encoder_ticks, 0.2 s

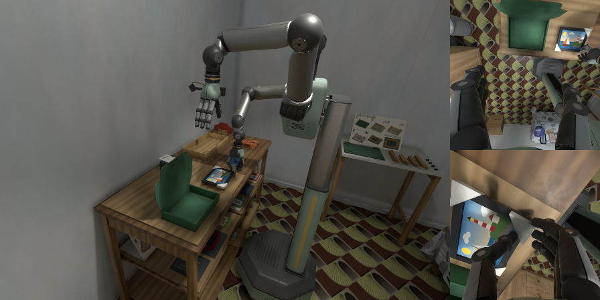R joints 81 2 -116 99 -65 -15 -25, 384 41 82, 4 1 -100, -85 -52 -4, 22, tips 0 -21 145, 23 20 147, 0 19 147, -23 18 146. L joints 9 139 1 117 -73 48 -149, 366 446 522, 0 0 -100, 0 -100 0, 126, tips 0 76 145, 23 -74 147, 0 -74 147, -23 -74 147. Torso joints 861. Base. Camera -11 1222 798, 33 -84 -43, -92 -40 6
2975,2067,733,3174,1306,1879,1762,22,0,-21,145,23,20,147,0,19,147,-23,18,146,2147,3630,2060,3378,1213,2590,350,126,0,76,145,23,-74,147,0,-74,147,-23,-74,147,861,0,0,2048

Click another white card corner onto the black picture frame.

2967,2064,727,3167,1313,1874,1754,19,0,-19,144,23,17,146,0,18,147,-23,18,146,2147,3630,2060,3378,1213,2591,350,126,0,76,145,23,-74,147,0,-74,147,-23,-74,147,861,0,0,2048
